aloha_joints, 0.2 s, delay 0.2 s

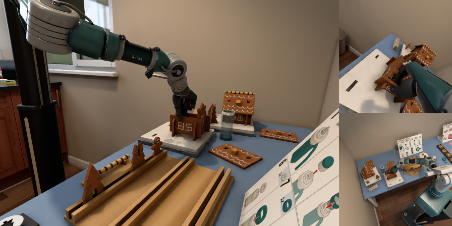R joints 55 36 -75 76 89 -46 -45, 579 -67 108, 2 0 -100, 33 94 1, 3, tips 15 37 124, 23 55 125, 8 55 125, -10 43 56, -22 42 51. Torso joints 844. Base. Camera 622 -772 308, -12 96 -25, 99 13 2
[0.965, 0.626, -1.316, 1.320, 1.558, -0.804, -0.777, 0.03, 0.015, 0.037, 0.124, 0.023, 0.055, 0.125, 0.008, 0.055, 0.125, -0.010, 0.043, 0.056, -0.022, 0.042, 0.051, 0.844, 0.000, 0.000, 0.000]

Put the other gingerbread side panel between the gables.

[0.950, 0.615, -1.313, 1.296, 1.561, -0.794, -0.800, 0.00, 0.015, 0.054, 0.118, 0.022, 0.047, 0.121, 0.006, 0.044, 0.120, -0.010, 0.042, 0.056, -0.022, 0.042, 0.051, 0.844, 0.000, 0.000, 0.000]
